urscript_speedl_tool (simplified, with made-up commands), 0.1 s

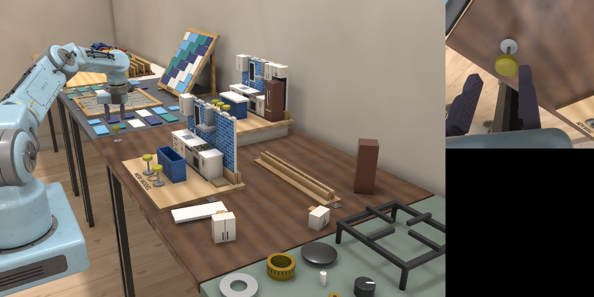R -384 475 1484, 0 100 -1, 100 0 -3, 43. Base. Camera 568, -1 38 92, 100 2 0

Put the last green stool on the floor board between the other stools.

speedl(in_tool([0.000, 0.000, 0.000, 0.00, 0.00, 0.00]), a=5)
rq_move(103)
set_base([0.000, 0.000, 0.00])
